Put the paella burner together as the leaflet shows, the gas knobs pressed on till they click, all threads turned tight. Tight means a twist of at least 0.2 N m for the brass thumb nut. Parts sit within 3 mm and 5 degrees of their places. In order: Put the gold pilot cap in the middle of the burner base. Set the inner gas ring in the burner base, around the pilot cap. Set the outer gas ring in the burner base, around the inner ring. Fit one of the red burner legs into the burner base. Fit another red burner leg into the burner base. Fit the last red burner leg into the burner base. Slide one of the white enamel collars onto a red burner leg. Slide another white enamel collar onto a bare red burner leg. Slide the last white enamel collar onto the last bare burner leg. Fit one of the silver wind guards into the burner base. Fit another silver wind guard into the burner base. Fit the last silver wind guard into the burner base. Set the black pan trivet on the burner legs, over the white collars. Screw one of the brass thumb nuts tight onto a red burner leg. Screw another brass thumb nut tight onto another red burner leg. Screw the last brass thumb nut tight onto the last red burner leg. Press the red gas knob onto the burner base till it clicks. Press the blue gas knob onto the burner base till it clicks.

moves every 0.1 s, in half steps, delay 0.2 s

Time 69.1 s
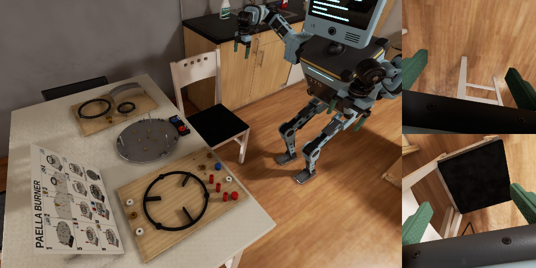C545 R564651591500600500546500411110e613606650 L642645417500600500546500411110e719596410

hold
R500494500 L500494500
R501482502e504480499 L501482502e503474508
R501466502e507460500 L501466502e505452514
R501454502e508450497 L501454502498500501500e505444514
R500448500e507448495 L502448499e503446515
R499454498498500501500e508450497 L499452498e501450512
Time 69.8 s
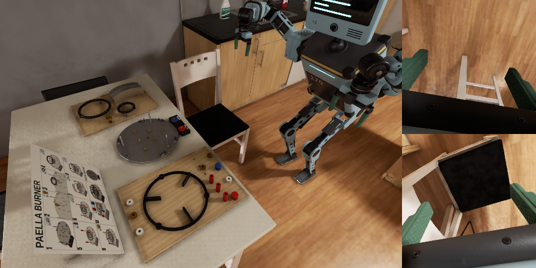C545 R564645591500600500546500411110e614601650 L643639417500600500546500411110e720590412

R500460500e506454498 L500458500e501454509
R500458500e505456497 L500460500e501456509
R500460500e502458496 L500462500e500458507
R500462500e502458496 L500462500e500458507
R499464498e502458496 L499464498e499458506
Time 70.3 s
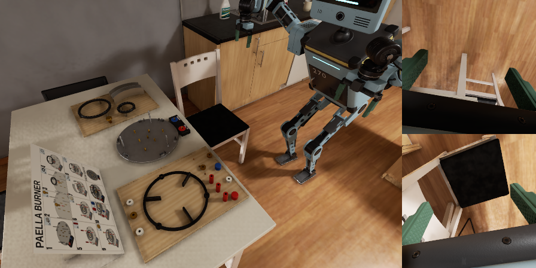C545 R564632591499600499546499411110e616588649 L643626417499600500546500411110e720576415

R500470500502500499500e501460497 L499468498e498460504
R500480500e499466498 L500480500502500499500e498466501
L498494501
hold
hold
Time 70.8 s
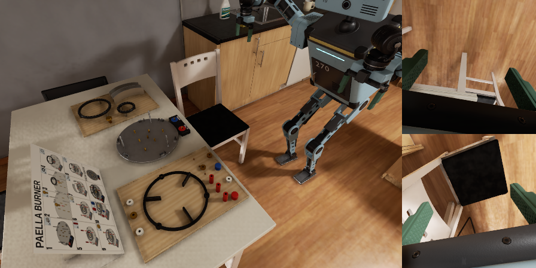C545 R564625591500600500547500411110e616577648 L643618417500600500546500411110e720566416

hold
hold
hold
B505502500
B512504501
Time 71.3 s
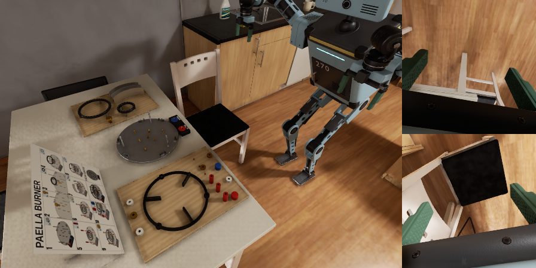C545 R564625591500600500546500411110e616577648 L642619417500600500546500411110e720565416

B520507502
B528509503
B535512504
B541514504
R498500497 B547516505
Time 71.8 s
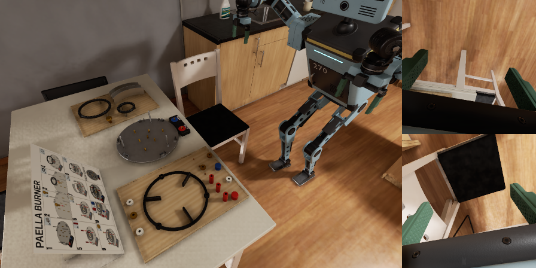C545 R556625583500600500547500412110e610577641 L636618409500600500546500411110e714565410

B552517505
B557519506
B560520506
B563521506
B564522506
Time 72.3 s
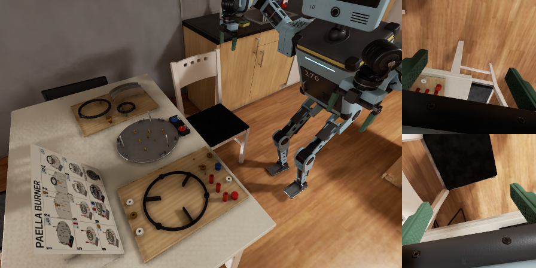C545 R535625558500600500549500413110e588577619 L618618386500600500548500412110e697565389

B565523507
R500500500 B565522507
B564522507
L500500500 B562521506
B559520506
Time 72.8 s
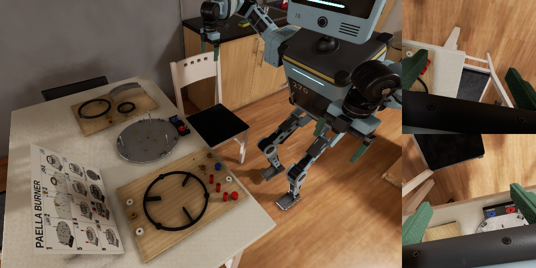C545 R508625525500600500551500414110e560577588 L596619356500600500550501414110e675565362

B555518505
B550517505
B544515504
B537513504
B531510503
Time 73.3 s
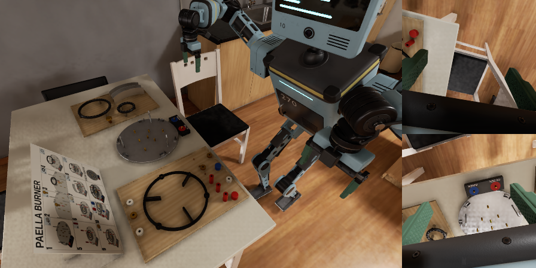C545 R486625497500600500553500415110e536577560 L577619329500600501552501415110e656565336

B524508503
B516505502
B508503501
B505499501
B511495503
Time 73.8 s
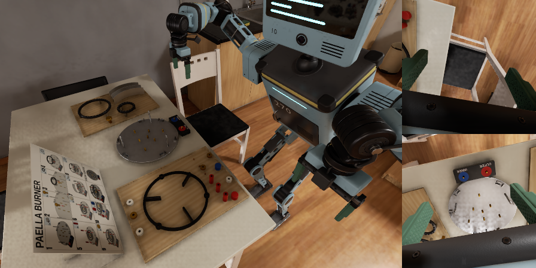C545 R476625484500600500554500416110e525577546 L569619318500600501553501415110e647565324

B523489506
B535484509
B545480512
B551477514
B555475515
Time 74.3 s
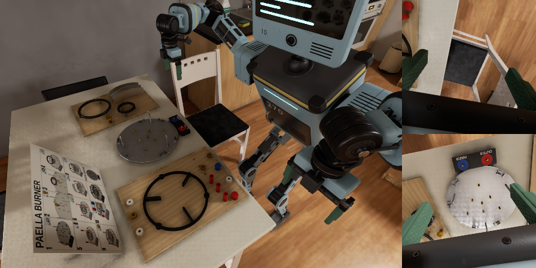C545 R463625480500600500556500417110e513577543 L560618315500600500555501416110e639565323

B555475515
B553476514
B548478513
B541481511
B532486509
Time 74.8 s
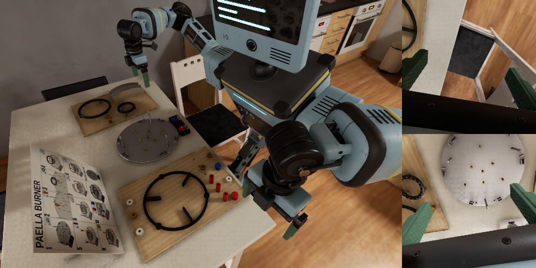C545 R429625466500600500560500420110e476577531 L535619307500600500559500420110e614565319

B520491506
B508496503
hold
hold
hold
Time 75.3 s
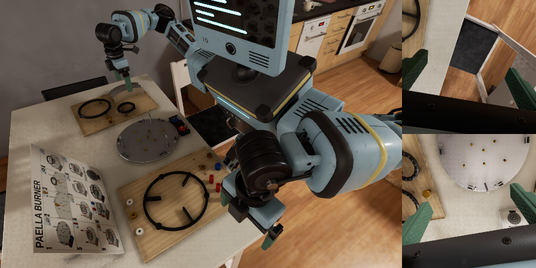C545 R415625459500600500562500422110e457577525 L525619302500600501561500421110e601565316

hold
hold
hold
hold
hold
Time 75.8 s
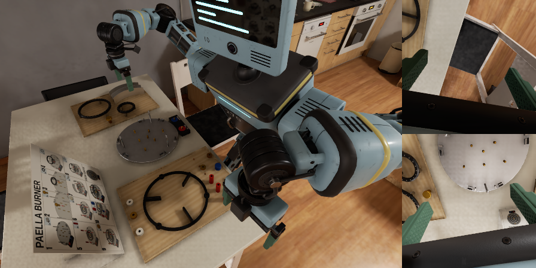C545 R416625459500600500562500422110e457577525 L525619303500600500561500421110e602565316

R497500502
R495498506498502501500
R492498513498506501500
R488498521498508501500e506506513
R484498526496508501500e509506516
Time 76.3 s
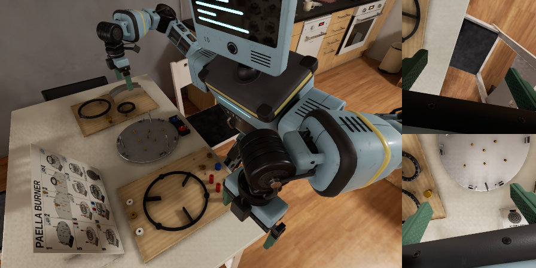C545 R415625460499600499561500421110e457577525 L525619303500600500561500421110e602565316

R482498530496510501500e508512519
R478498535494512502500e509514520
R474500540494514502500e512518524
R475500544494516502500e510520525
R474504547494516502500e510524525
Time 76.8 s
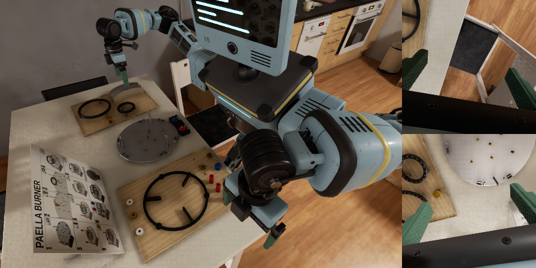C545 R410624469498600495553496415110e459580530 L525619303500600500561501421110e602565316

R474508550493516500500e508530526
R473514553493518500500e508532526
R473516553492518498500e507532524
R472522551492518498500
R474528550492516496500
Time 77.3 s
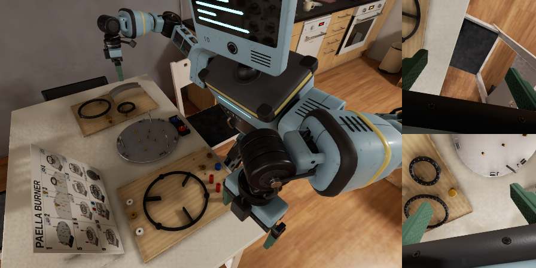C545 R403626483496599488538490408110e462588538 L525618303500600500561501421110e602565316

R476532546492516496500
R475536542492516496500e496546512
R476540536494514495500e490548507
R478546528493512493500e492550506
R478546520494510495500e488546501
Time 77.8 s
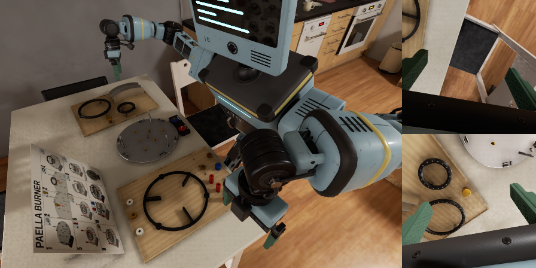C545 R396635496498598480523481405110e463599543 L526619303500600500561501421110e602565316

R476546512495508493500e480544492
R478546503497506492500e478544489
R478546496497506492500e475538486
R477542492498504494500
R476538487501502494500
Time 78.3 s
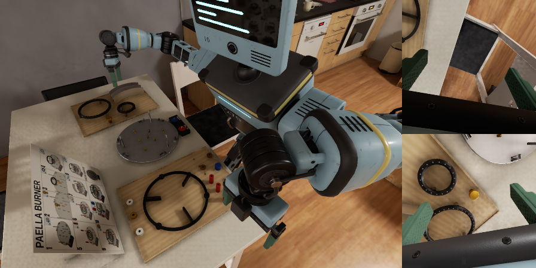C545 R390648500503597475513474404110e458612542 L525618303500600500561501421110e602565316

R476532483504500495500e471526472 Le500500500
R477526477e473518472
R473518472506498498500e470510467
R475514474508498497500e469504466
R476508476507498500500e473500468
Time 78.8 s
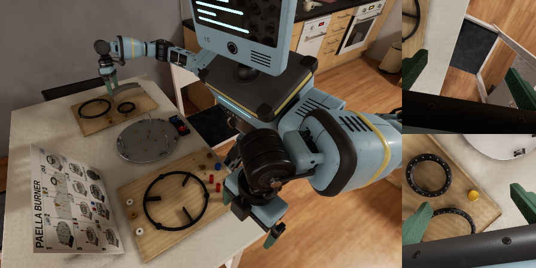C545 R383657496507597476511475404110e451620535 L526618303500600500561500421110e602565316

R476502476508498502500e473494468
R477494477509498503500e476490468
R476488480509498503500e478488469
R479486483509498503500e479484470
R480482485509500503500e483482473
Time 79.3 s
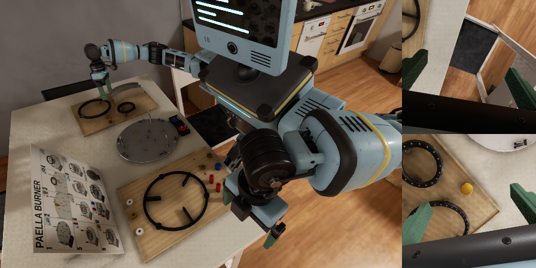C545 R376658489507598484513483402110e443619526 L525619303500600500561500421110e602565316

R480480489511500505500e485484474
R482478491511500505500e487482478
R483478493509500506500e489482481
R487478495508500504500e493484483
R488480496508500504500e494482485 Le500498500
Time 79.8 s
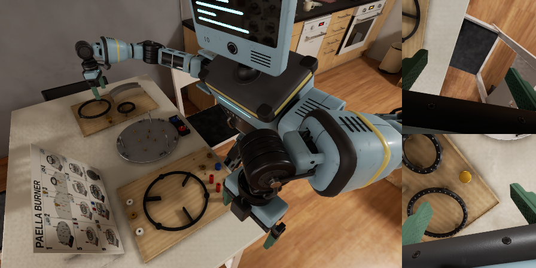C545 R371653486504600493514493401110e439614518 L525619303500600500561500421110e602565316

R489482498508500504500e495486486
R492484498505500504500e495490489
R494488499e497488492
R497490499501500502500
hold
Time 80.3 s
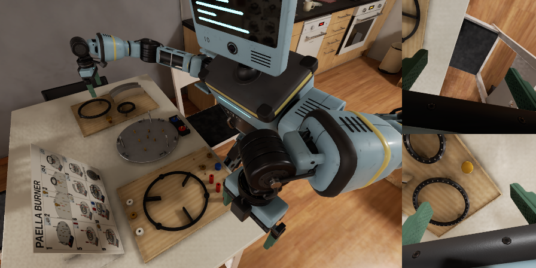C545 R368648485501600499514499401110e437610514 L525619303500600500561500421110e602565316

hold
hold
R498518501500500500494
R497538499500500500478
R499564498
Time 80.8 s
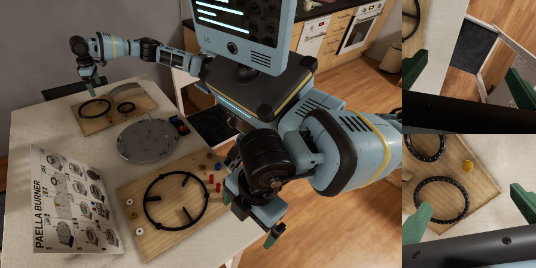C545 R368647485500600499514499401110e437609514 L525618303500600500561500421110e602565316

R499584498500500500476
R499598498
R499602498498500501482
R499598498
R499588498498502501493e499518498
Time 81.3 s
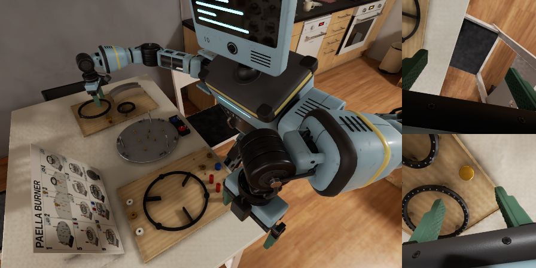C545 R367669485500600500514500401064e437616516 L525618303500600500561500421110e602565316

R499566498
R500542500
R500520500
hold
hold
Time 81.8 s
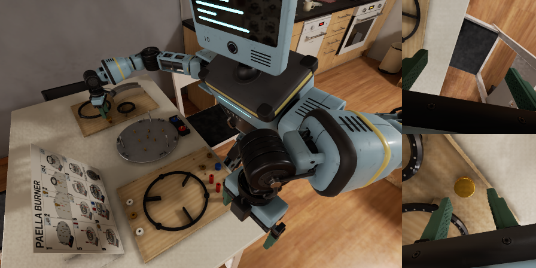C545 R367687485499600499513499401050e437621515 L525619303500600500561500421110e602565316

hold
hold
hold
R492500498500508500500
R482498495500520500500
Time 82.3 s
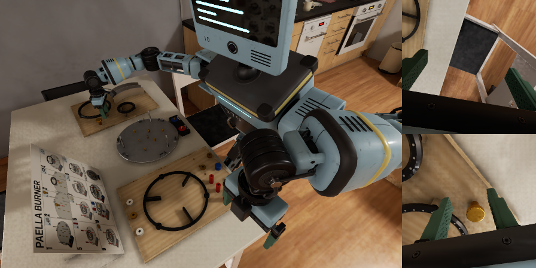C545 R367687485499600499513499401050e437622515 L525619303500600500561500421110e602565316

R472496491500534500500
R463494489500546500500
R460494489500550500500
R460494489500546500500
R470502492500532500500
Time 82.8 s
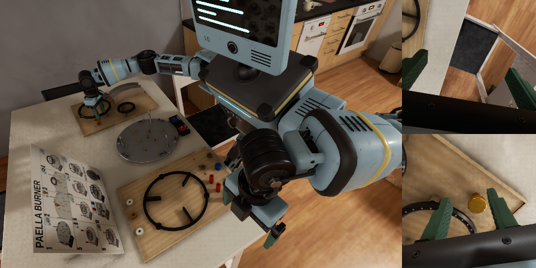C545 R360686483499600499483499401050e434622508 L525618303500600500561500421110e602565316

R484512494500518500500
R493510497501508502500
hold
R498500501500500500500
hold
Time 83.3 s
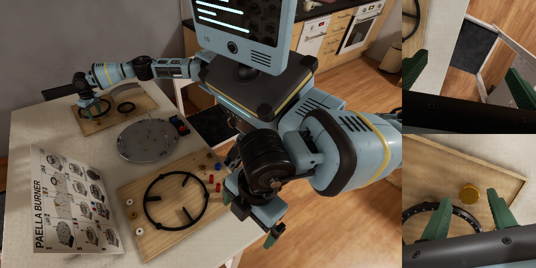C545 R355687481499600500462499407050e430624495 L525619303500600500561500421110e602565316

R500500500
R501502502
R497512502
R491526504
R491534504
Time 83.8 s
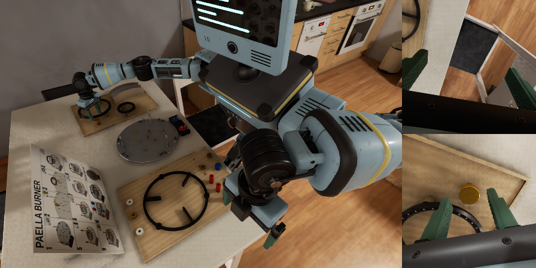C545 R354688482499600500462499407050e430624495 L525618303500600500561500421110e602565316

R495536503
R497534502
R498528501
R500516500
hold
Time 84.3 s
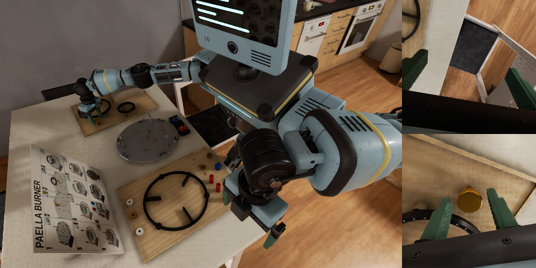C545 R353697483499600500462499407050e429629486 L525618303500600500561500421110e602565316

hold
R500498500500500500460
R499500498500500500460
R500500500500500500460
R500500500500500500467
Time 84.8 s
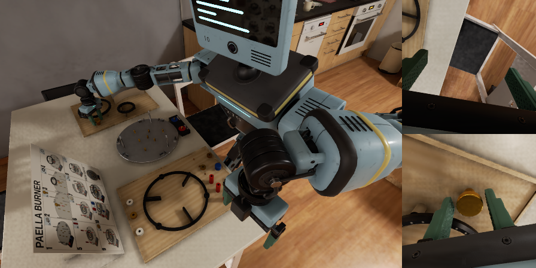C545 R353698483499600500462499407038e430630485 L525618303500600500561500421110e602565316

hold
hold
R500480500
R500458500
R506442501
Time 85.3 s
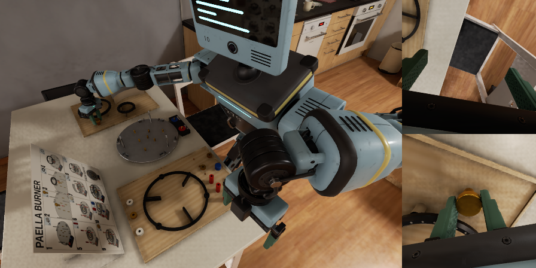C545 R353697482499600500462499407033e429630485 L525619303500600500561500421110e602565316

R512436496500500500500
R526450492e507464563
R540466484
R547474484
R559486476
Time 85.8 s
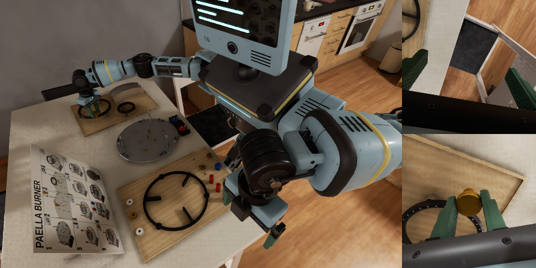C545 R357683481499600500462500407033e431622498 L525619303500600500561500421110e602565316

R576502469
R587510464
R599514460
R607516457
R610516455
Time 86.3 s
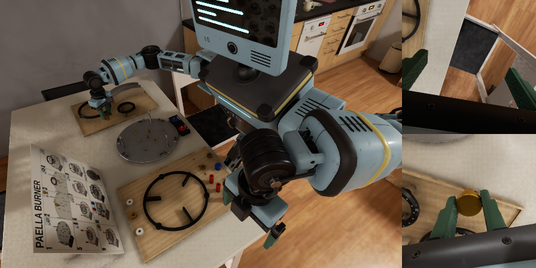C545 R376682473499600500462499407033e438620517 L525618303500600500561501421110e602565316

R610516455
R610516455e511500516
R607516455e506498508
R602516458e500500500
R593516462
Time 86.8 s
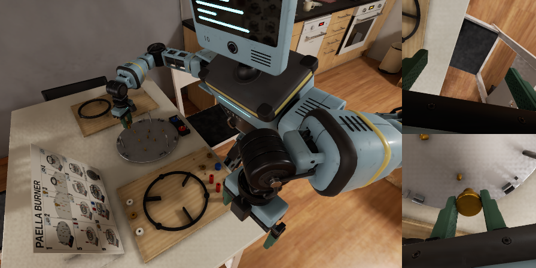C545 R406687460499600500462499407033e444621526 L525618303500600500561500421110e602565316

R570510471
R543506482
R519504492
hold
hold
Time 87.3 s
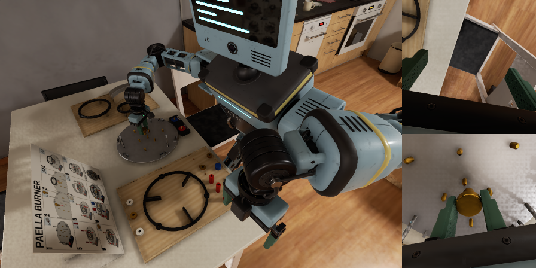C545 R426690452499600500462499407033e443621526 L525618303500600500561500421110e602565316

R510500500
R517500500
R513500501
hold
hold
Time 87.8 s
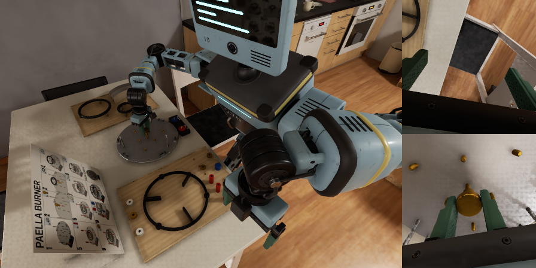C545 R428690452499600500462499407033e443621526 L525619303500600500561500421110e602565316

hold
R500502500
R500506500
R500510500501500502500
R500510500
R500510500
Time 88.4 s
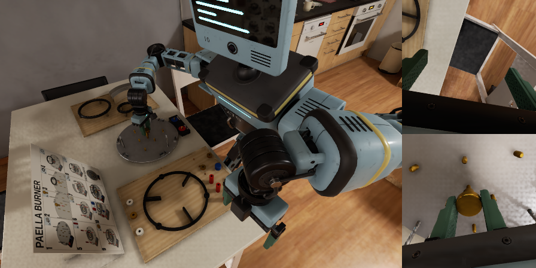C545 R428691452499600500462500407033e443622526 L525619303500600500561500421110e602565316

R500510500
R500510500
R500510500
R500510500
R500510500
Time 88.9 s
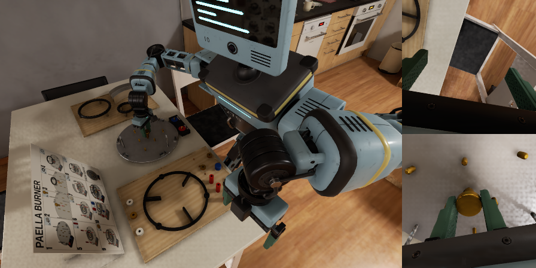C545 R428694452499600500462500407033e443622525 L525619303500600500561500421110e602565316

R500510500
R500510500
hold
R500502500
hold
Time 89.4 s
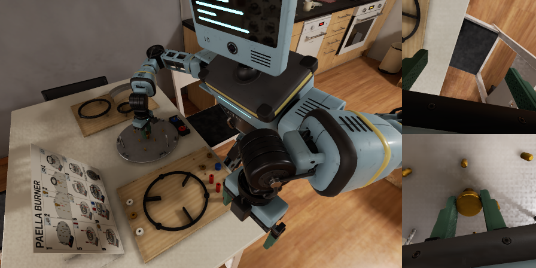C545 R428697452499600500462500407033e443623525 L525619303500600500561500421110e602565316

hold
R500500500500500500512
hold
hold
hold
R500490500
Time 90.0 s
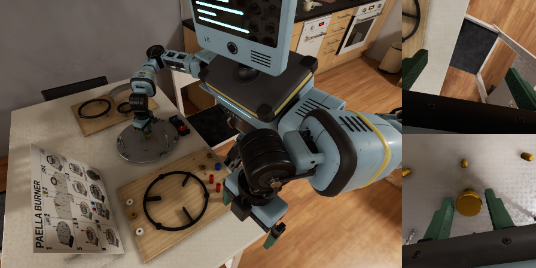C545 R428697452499600500462500407045e443623525 L525619303500600500561500421110e602565316

R500472500
R490458514500490500500
R474456540502472499497
R458468566502454499500
R445486585500440500496
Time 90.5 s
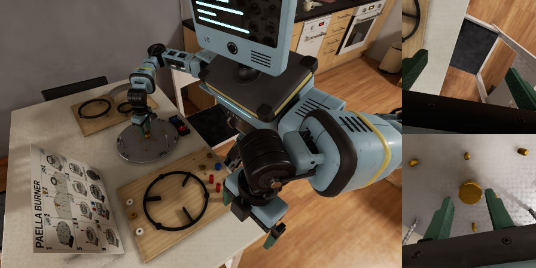C545 R426690454499600500468500405045e444622527 L525619303500600500561501421110e602565316

R440498595500432500496
R438502597502430499500
R438502597503430501500
R437500595501430502500
R440500593502430499495
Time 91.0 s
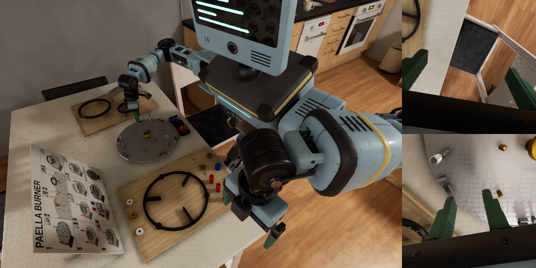C545 R411687479500600500527500404038e455620539 L526618303500600500561501421110e602565316

R444502590503434501500
R452502575501444502500
R466500553500460500500e504506502
R481500528500478500500
R492500510501490502500
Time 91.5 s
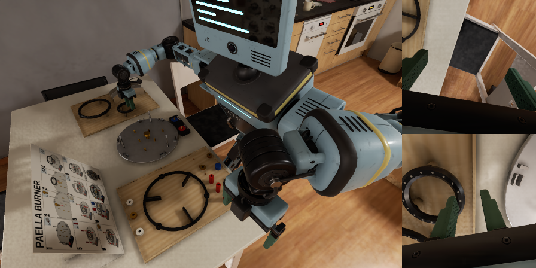C545 R397687503500600500576500435033e460619544 L525618303500600500561500421110e602565316

hold
R500500500
hold
R500508500
R501520497502502499500
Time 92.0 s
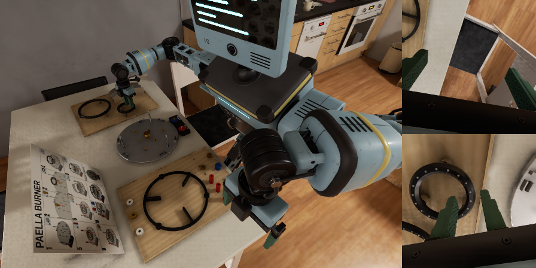C545 R395687505499600500580501440033e460620544 L525618303500600500561500421110e602566316

R501530497
R499536498
R500534500
R500530500
R501522502
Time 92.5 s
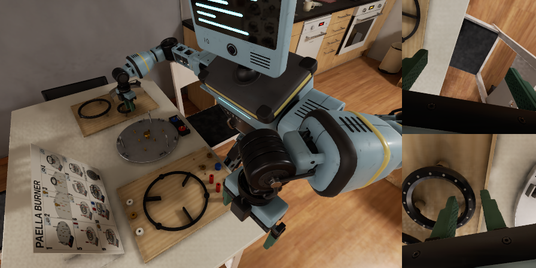C545 R395694505500600501580501440033e459620543 L525619303500600500561500421110e602566316

hold
hold
R499498498500500500468
hold
R500500500
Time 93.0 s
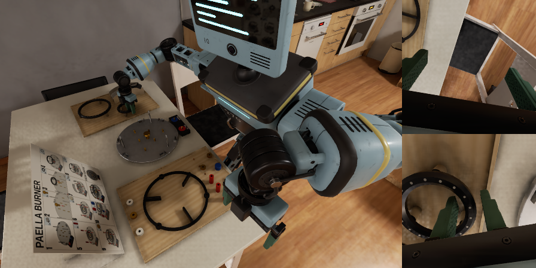C545 R395698505500600501580501440033e458621542 L525619303500600500561500421110e602566316

hold
hold
hold
R500482500
R500462500
R500446500
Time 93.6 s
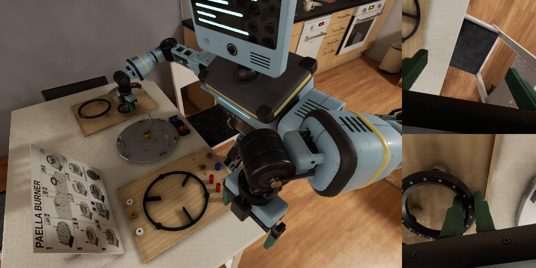C545 R395698505500600501580501440015e458621542 L525619303500600500561500421110e602566316

R503438498
R512440486500492500500
R524446471500482500500
R548468447500468500500
R568490426500456500500
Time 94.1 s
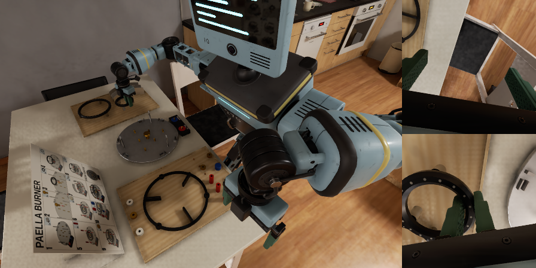C545 R396684504500600500581500442015e461619544 L525618303500600500561500421110e602566316

R577498418500450500500
R579500414500448500500
R579500414500448500500
R577500415500448500500
R578500416500448500500
